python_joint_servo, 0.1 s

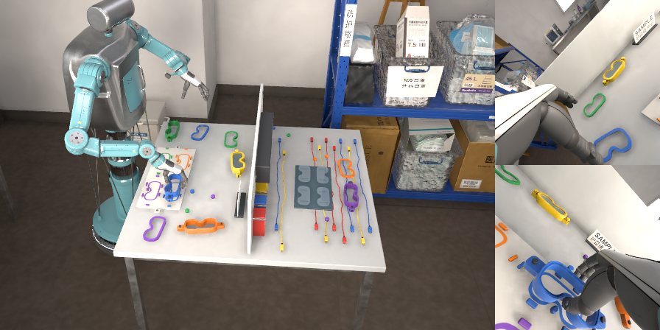R joints -2 57 -16 106 37 -46 24, 418 -382 56, 0 0 -100, 100 9 0, 41, tips 15 19 124, 21 74 125, 4 75 125. L joints 49 25 -58 131 21 -112 68, 401 85 233, 0 0 -100, -100 0 0, 96, tips 15 12 123, 21 -106 124, 4 -106 125. Torso joints 388. Base. Camera 1007 -2071 1483, -12 79 -60, 99 16 1
right.servo_j([-0.033, 0.990, -0.273, 1.850, 0.651, -0.800, 0.419])
right.gripper.move(0.041)
right.move_thumb(0.015, 0.019, 0.124)
right.move_index(0.021, 0.074, 0.125)
right.move_middle(0.004, 0.075, 0.125)
left.servo_j([0.858, 0.431, -1.019, 2.284, 0.373, -1.959, 1.188])
left.gripper.move(0.096)
left.move_thumb(0.015, 0.012, 0.123)
left.move_index(0.021, -0.106, 0.124)
left.move_middle(0.004, -0.106, 0.125)
torso.move(0.388)
base.move(0.000, 0.000, 0.000)

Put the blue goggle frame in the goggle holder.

right.servo_j([-0.036, 0.983, -0.275, 1.841, 0.644, -0.793, 0.418])
right.gripper.move(0.026)
right.move_thumb(0.016, 0.028, 0.123)
right.move_index(0.021, 0.067, 0.124)
right.move_middle(0.004, 0.071, 0.124)
